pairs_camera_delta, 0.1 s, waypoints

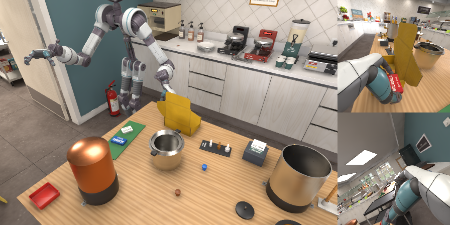R -846 -330 1367, 44 72 -54, -79 2 -61, 119, tips 21 -14 152, 30 130 154, 6 130 155. L -19 -50 1561, -28 96 4, -86 -27 43, 42, tips 21 -16 153, 21 -102 154, 9 -56 79. Base. Camera 1000, 0 -82 -58

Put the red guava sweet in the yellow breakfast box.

R: position x=+0 y=+2 z=+1 rotation rx=+0.1 ry=+0.0 rz=+0.0 thumb thumb_x=+0 thumb_y=+0 thumb_z=+0 index index_x=+0 index_y=+0 index_z=+0 middle middle_x=+0 middle_y=+0 middle_z=+0 | L: position x=+85 y=+36 z=-48 rotation rx=-0.7 ry=-0.9 rz=-0.9 grip=-16 thumb thumb_x=+0 thumb_y=-7 thumb_z=-1 index index_x=+1 index_y=+6 index_z=+0 middle middle_x=+0 middle_y=+0 middle_z=+0 | base forward=+0 left=+0 turn_left=+0.0
